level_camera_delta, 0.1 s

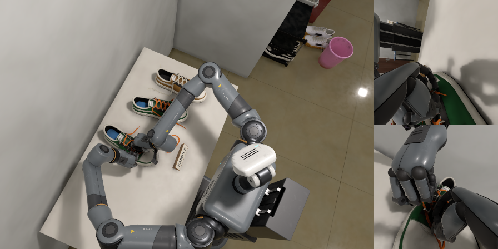R -80 1386 366, -13 99 -9, -88 -8 46, 0, tips 17 40 107, 24 49 108, 6 45 63, -14 43 56. L -119 1365 328, 15 82 56, -84 -20 51, 4, tips 17 -32 108, 25 -60 109, 6 -43 75, -13 -40 67. Base. Camera 1452, 10 93 34, 99 -11 0

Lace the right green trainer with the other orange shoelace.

R500500500500500500500t501504499i500496498m500500500r500500500 L502514505500500501501t500499500i500500500m500500500r500500500
